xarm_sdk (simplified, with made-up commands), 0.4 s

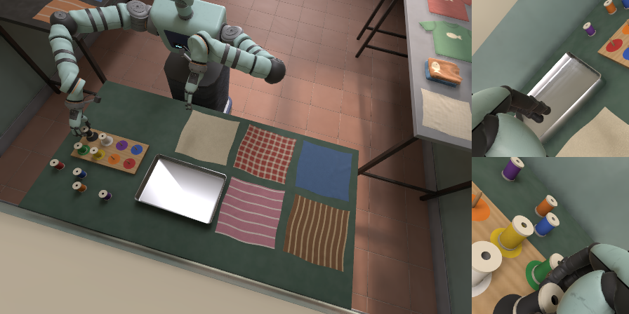R 683 -270 854, -1 0 -100, 100 -1 -1, 24, tips 13 21 104, 17 56 105, 3 58 105. L 486 161 1013, 0 0 -100, -100 0 0, 81, tips 13 10 103, 18 -89 104, 3 -89 105. Base. Camera 1029 430 1754, -42 -4 -91, -26 96 8
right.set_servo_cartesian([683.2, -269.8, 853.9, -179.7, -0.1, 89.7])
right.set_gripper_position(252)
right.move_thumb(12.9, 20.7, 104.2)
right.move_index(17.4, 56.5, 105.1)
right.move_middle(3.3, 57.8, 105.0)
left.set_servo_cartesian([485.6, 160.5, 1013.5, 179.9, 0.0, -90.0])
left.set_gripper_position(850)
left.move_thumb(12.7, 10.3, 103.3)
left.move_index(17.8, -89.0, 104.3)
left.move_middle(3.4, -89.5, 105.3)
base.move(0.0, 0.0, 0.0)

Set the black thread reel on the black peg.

right.set_servo_cartesian([683.5, -269.9, 843.9, -179.7, -0.1, 89.7])
right.set_gripper_position(96)
right.move_thumb(13.8, 36.4, 100.0)
right.move_index(17.0, 47.2, 102.5)
right.move_middle(3.6, 52.3, 103.2)
left.set_servo_cartesian([485.6, 160.7, 1013.4, 179.9, 0.0, -90.0])
